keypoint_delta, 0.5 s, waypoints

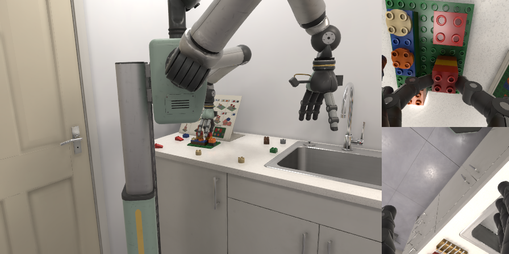R 382 176 829, 0 100 0, -7 0 100, 126, tips 0 -75 145, 23 74 147, 0 74 147, -23 74 147. L 94 401 1635, -2 100 -5, 53 5 85, 24, tips 0 21 144, 23 -80 145, 0 -21 146, -23 -78 145. Base. Camera 468, -1 22 98, 100 3 0

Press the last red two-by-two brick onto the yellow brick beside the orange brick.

R500499502500500500500501500 L499500500503501503498501496t500502500i500501500m500499500r500500500 B500500500
